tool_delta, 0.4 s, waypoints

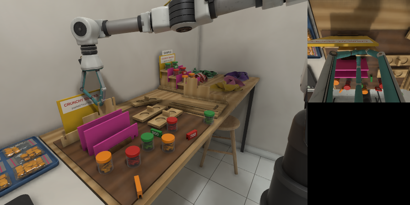R -249 243 652, 0 100 0, 94 0 34, 1, tips 0 -6 198, 3 1 198, -10 5 199. Base. Camera 370, -2 36 93, 100 6 0

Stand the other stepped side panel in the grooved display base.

R500501466500500499510t500513495i481490491m519489492
